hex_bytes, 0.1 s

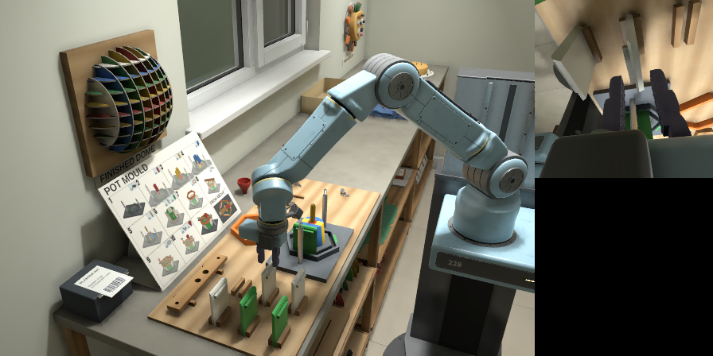R 0 656 869, 0 100 0, -90 0 43, 25. Base. Camera 784, -1 45 89, 100 2 0

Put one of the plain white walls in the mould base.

7F680481B800800800A75800800800
